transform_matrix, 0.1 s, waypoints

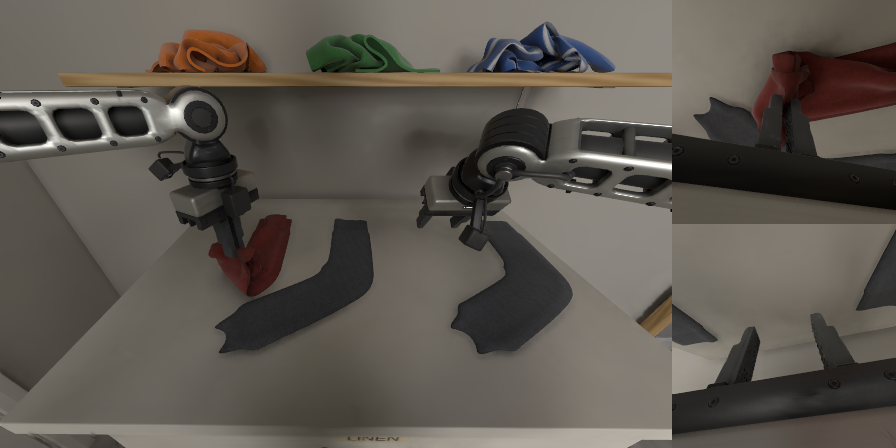R 521 -197 879, 57 -1 -82, 1 100 0, 55. L 454 173 868, -1 0 -100, 90 -44 0, 6. Base. Head 0 32. Camera 130 0 1118, 85 0 -53, 0 -100 0
right matrix: -0.819 0.007 0.573 0.521 0.003 1.000 -0.008 -0.197 -0.573 -0.005 -0.819 0.879; gripper: 0.055
left matrix: 0.440 0.898 -0.006 0.454 0.898 -0.440 -0.001 0.173 -0.003 -0.005 -1.000 0.868; gripper: 0.006
base: 0.000 0.000 0.000
head: -0.001 0.560

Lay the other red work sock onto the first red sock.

right matrix: -0.816 0.001 0.577 0.522 -0.002 1.000 -0.004 -0.196 -0.577 -0.005 -0.816 0.878
left matrix: 0.389 0.921 -0.004 0.461 0.921 -0.389 -0.001 0.168 -0.003 -0.003 -1.000 0.869; gripper: 0.005
base: 0.000 0.000 -0.001
